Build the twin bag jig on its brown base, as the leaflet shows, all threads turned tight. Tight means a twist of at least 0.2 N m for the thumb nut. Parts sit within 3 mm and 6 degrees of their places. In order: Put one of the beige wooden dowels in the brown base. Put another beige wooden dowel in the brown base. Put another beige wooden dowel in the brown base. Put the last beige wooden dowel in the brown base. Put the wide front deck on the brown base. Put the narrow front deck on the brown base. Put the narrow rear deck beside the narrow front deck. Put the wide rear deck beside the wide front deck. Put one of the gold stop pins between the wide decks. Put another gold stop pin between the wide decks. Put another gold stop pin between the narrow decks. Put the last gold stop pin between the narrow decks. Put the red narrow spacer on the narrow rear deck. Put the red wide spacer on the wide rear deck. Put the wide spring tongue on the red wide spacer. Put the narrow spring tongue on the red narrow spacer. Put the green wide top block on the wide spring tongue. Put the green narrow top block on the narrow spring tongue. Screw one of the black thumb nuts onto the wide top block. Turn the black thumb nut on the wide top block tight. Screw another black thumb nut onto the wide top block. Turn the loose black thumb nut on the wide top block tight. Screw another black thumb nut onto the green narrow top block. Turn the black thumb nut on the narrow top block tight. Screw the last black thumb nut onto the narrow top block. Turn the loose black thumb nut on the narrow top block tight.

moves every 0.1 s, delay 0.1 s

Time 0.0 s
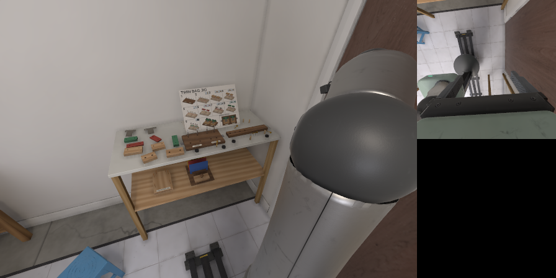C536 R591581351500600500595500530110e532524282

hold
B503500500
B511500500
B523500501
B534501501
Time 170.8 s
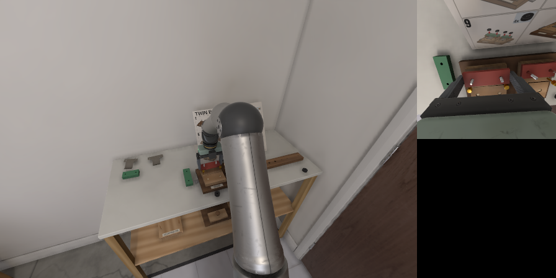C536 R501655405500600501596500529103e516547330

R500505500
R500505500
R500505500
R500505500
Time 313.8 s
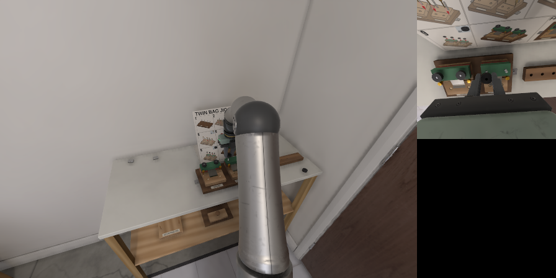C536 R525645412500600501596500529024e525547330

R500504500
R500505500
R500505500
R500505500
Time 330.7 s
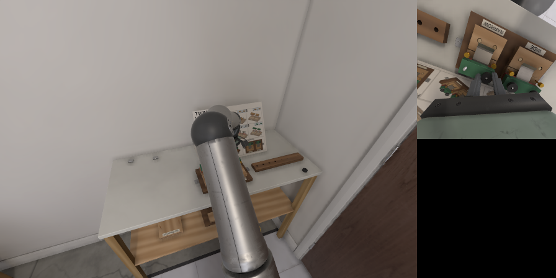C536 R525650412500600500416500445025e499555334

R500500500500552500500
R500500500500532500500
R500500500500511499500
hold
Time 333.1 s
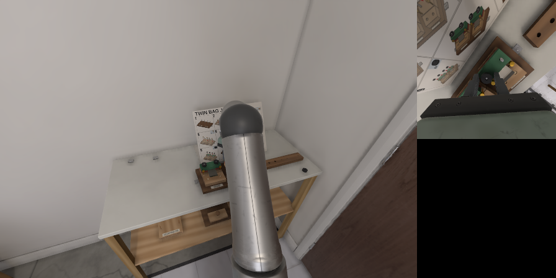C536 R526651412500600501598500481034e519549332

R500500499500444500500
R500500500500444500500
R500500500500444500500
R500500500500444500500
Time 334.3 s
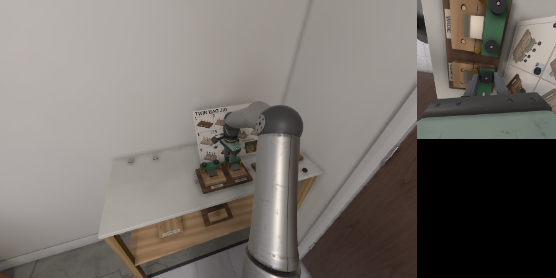C536 R526650412500600500432500573034e541551333

R500500500500444500500
R500501500500448500500
R500500500500468500500
R500500500500489500487
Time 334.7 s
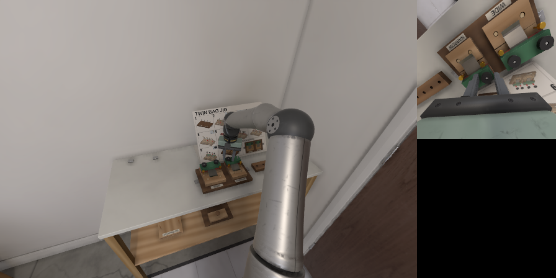C536 R526651412500600500401500511034e547553333

R500500500
hold
hold
R500500500500505500500
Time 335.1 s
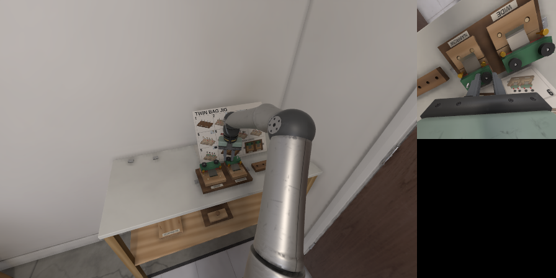C536 R526650412500600500401500511026e547553333

R500500500500525500495
R500500500500546500500
R500500500500554500500
R500500500500556500500
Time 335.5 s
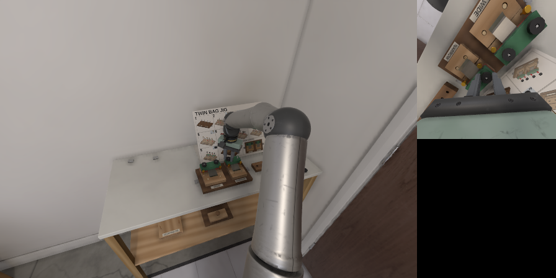C536 R526650412500600500430500571026e542551333

R500500500500556500500
R500500500500556500500
R500501500500556500500
R500501500500556500500
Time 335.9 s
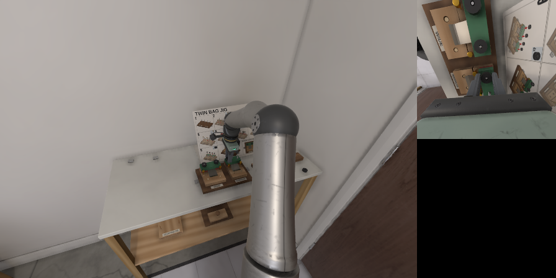C536 R526651412500600501510499600026e535549333

R500501500500556500500
R500500500500556500500
R500501500500556500500
R500501500500556500500
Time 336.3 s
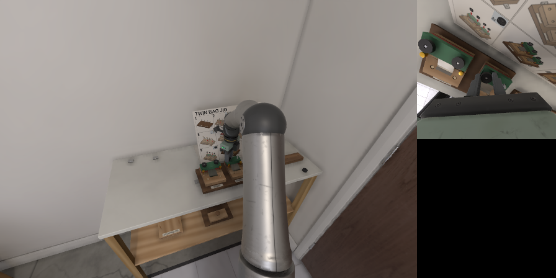C536 R526651412500600501576499565026e527549332

R500501501500557500500
R500501501500557500500
R500501501500556500500
R500501501501556500500
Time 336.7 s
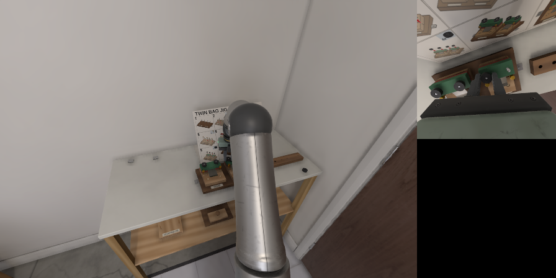C536 R525651412500600501599500484026e520549333

R500501501501556500500
R500500500500556500500
R500501500500556500500
R500501500501557500500
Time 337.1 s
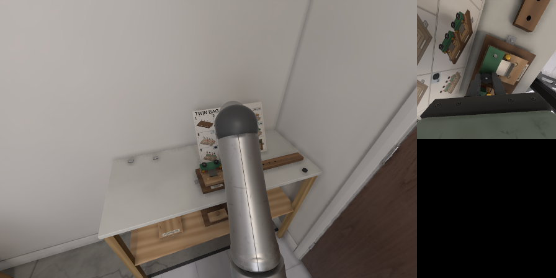C536 R525651412501600501541500409026e513550333

R500501500501556500500
R501501500500556500500
R501500500500556501500
R500500500500556500500
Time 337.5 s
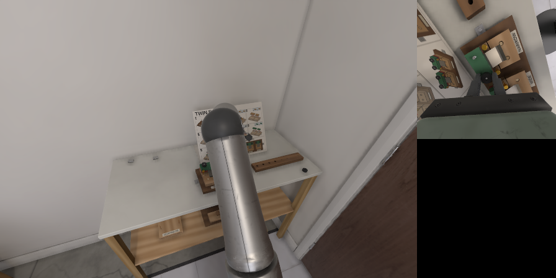C536 R525651412500600500457500410026e506552333

R500500500500556500500
R500500500500556500500
R500500500500556500500
R500500500500552500500
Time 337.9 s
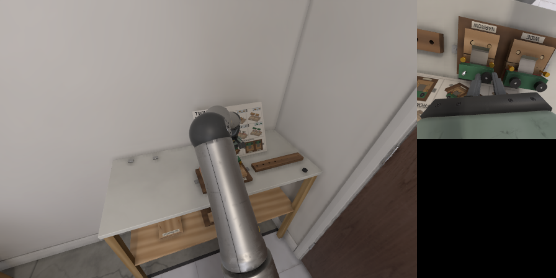C536 R525651412500600500403500474025e498556334

R500500500500532500500
R500500500500511499500
hold
hold
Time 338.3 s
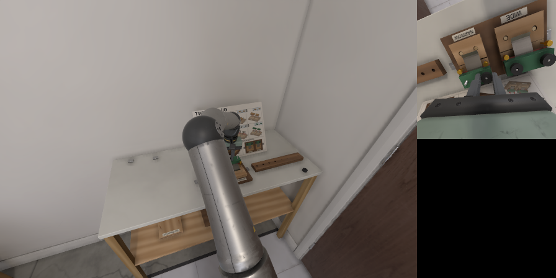C536 R525651412500600500400500493025e496557334

R500500500500500500510
R500500500500500500509
hold
hold
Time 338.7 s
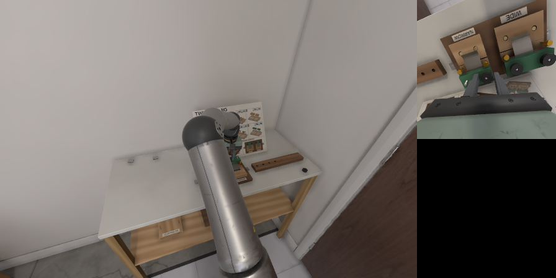C536 R525651412500600500400500493034e496557334

R500500500500496500500
R500500500500476500500
R501500500500456500500e510494499
R501500500500448500500
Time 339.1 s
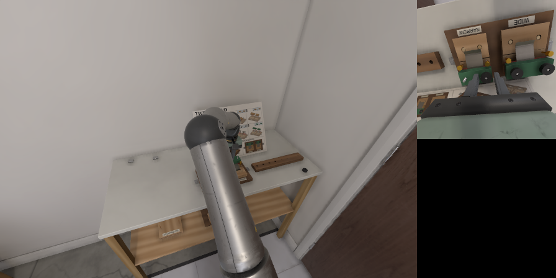C536 R526651412501600500414501449034e498556334

R499501500500447500500
R500500500500446500500
R501500500500446499500
R500500500500446500500
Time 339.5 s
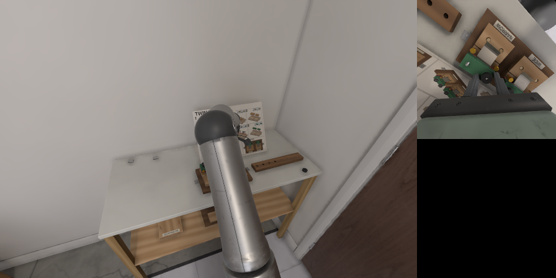C536 R526651412501600501480501402034e505553333

R500500500500446500500
R500500500500447500500
R500500500499447500500
R500500500499446499500
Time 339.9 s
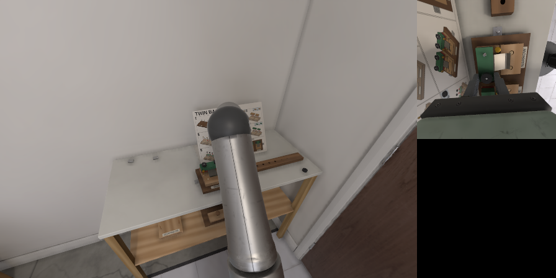C536 R526651412500600501550500413034e513550333

R500500500500446500500
R500500500500446500500
R500500500500446500500
R499500499500447500500
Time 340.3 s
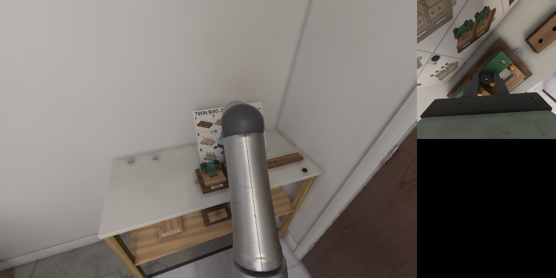C536 R525651412500600501598500479034e520549333

R500500500500447500500
R500500500500447500500
R500500500500446500500
R500500500500446499500
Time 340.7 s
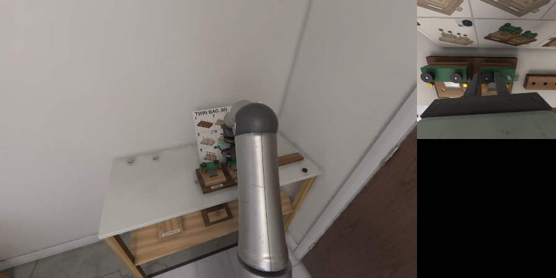C536 R525651412500600501575500566034e527549332

R500500500500447499500
R500500500500446500500
R501500500500446500500
R500500500500447500500
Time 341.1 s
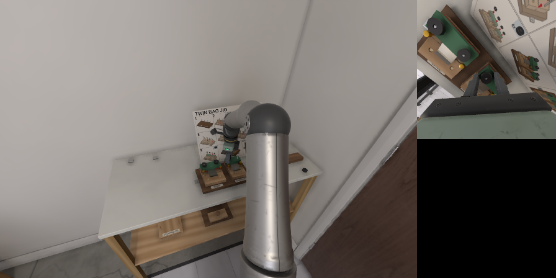C536 R526651412500600501511499599034e534549333

R499500500500447500500
R500500500500446500500
R500500500500446499500
R500500500500447499500
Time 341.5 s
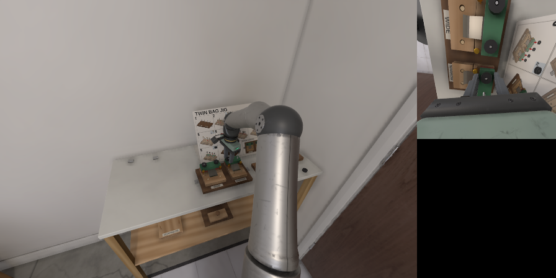C536 R525651412500600500427500568034e540551333

R500500500500450500500
R501500500500469500500
R500500500500490500478
hold
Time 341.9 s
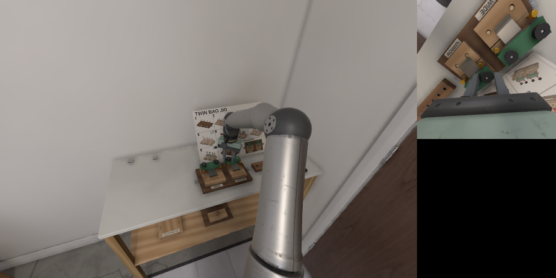C536 R526651412500600500407500536025e545552333

R500500500
hold
R500500500500504500500
R500500500500523500500
R500500500500544500500
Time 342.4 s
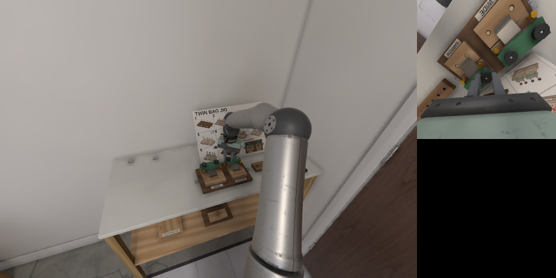C536 R525651412500600500410500543024e543552333

R500500500500553500500
R500500500500553500500
R500500500500553500500
R500500500500553500500
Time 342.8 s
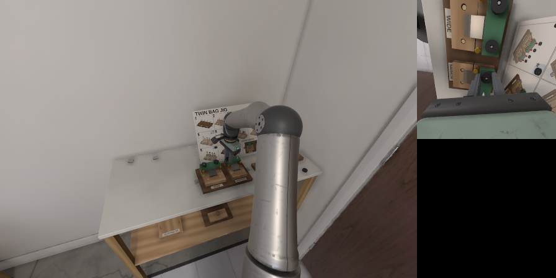C536 R526651412500600500478500597024e536550333

R500500500500553500500
R500500500500554500500
R500500500500554500500
R500500500500553500500
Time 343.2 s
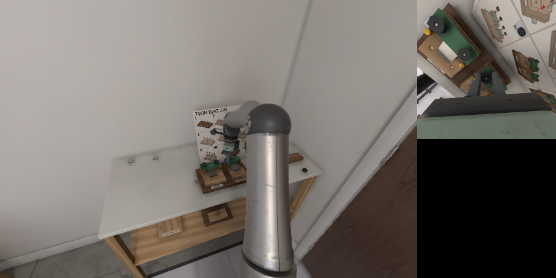C536 R526651412500600500557500582024e530549333

R500500500500553500500
R500500500500554500500
R500500500500554500500
R500500500500553500500
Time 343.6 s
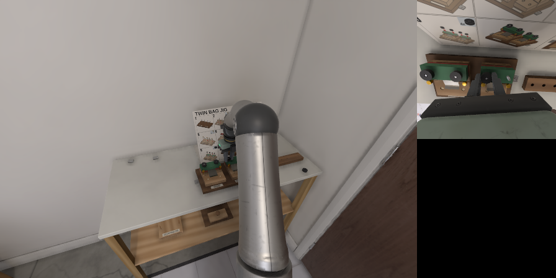C536 R525651412500600501599500513024e523549333

R500500500500553500500
R500500500500554500500
R500500500500554500500
R500500500500551500500
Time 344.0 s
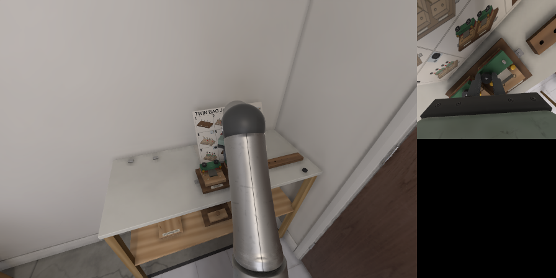C536 R525651412500600501577500436024e516550333

R500500500500539500500
R500500500500527500500
R500500500500522500500
R500500500500521500500
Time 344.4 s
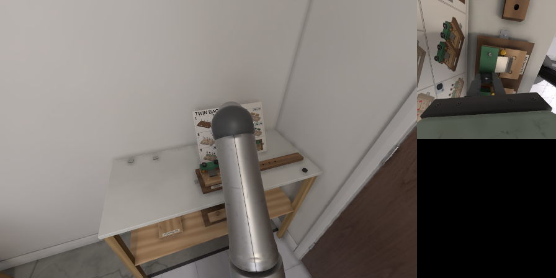C536 R525651412500600500542500409025e512551333

R500500500501521500500
R500501500500521500500
R500501500500521500500
R501500500500520500500
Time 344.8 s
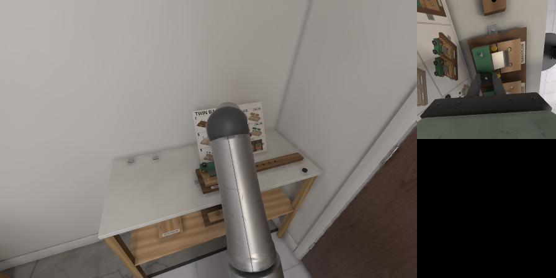C536 R526651412500600501511501401025e509551333

R500500500500520500500
R500500500500520500500
R500500500500520500500
R500500500500521500500
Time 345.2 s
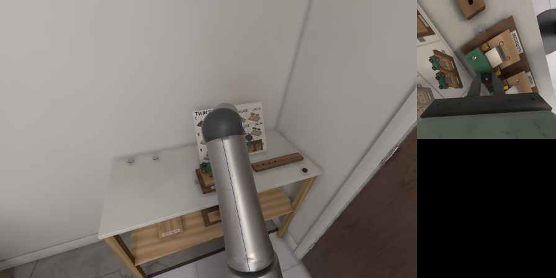C536 R526651412500600500481501402024e506552333

R500500500500521500500
R500500500500522500500
R500500500500522500500
R500501500500521500500
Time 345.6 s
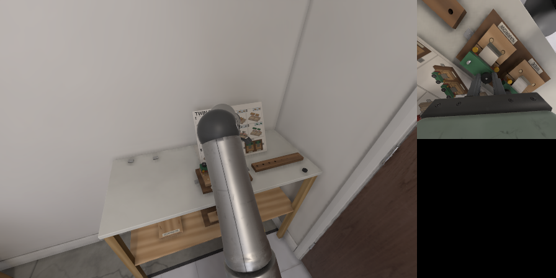C536 R526651412500600500448500415025e504553333

R500501500500521500500
R500500500500519500500
R500500500500512500500
hold
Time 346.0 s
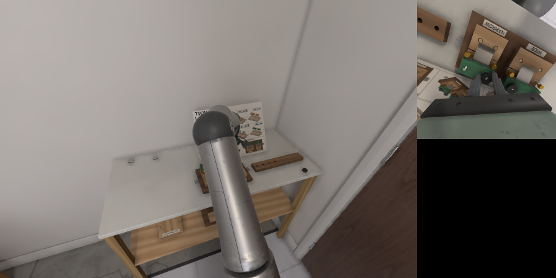C536 R526651412500600500428500430025e502554334

hold
R500500500501505500500
R500500500501511500500
R500500500500513500500
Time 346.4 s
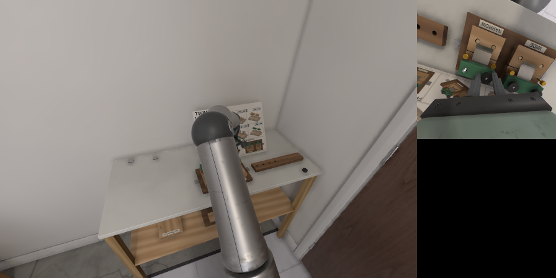C536 R525651412500600501422501438025e501554333

R500500500499512500500
R500500500500507500500
hold
hold
